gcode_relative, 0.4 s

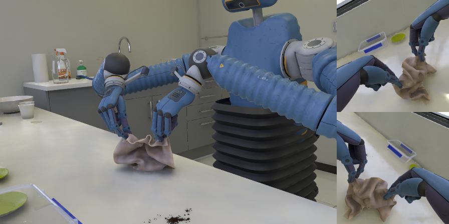R 706 19 113, -19 29 -94, 92 40 -6, 0, tips 16 32 145, 15 49 140, 7 37 70, -9 36 57. L 653 124 112, -1 -35 -94, -98 -16 7, 0, tips 16 -32 145, 15 -47 139, 7 -37 69, -9 -36 58. Camera 1171 830 344, -60 -78 -18, -79 61 -5

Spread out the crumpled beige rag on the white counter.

T1 G91 G1 X-66.2 Y-21.1 Z62.1 A0.1 B0.2 C-12.4 S0.0
T1 M100 (index) -0.1 -1.1 -0.4
T2 G91 G1 X-41.8 Y9.5 Z62.0 A-0.1 B-0.3 C-4.5 S0.0
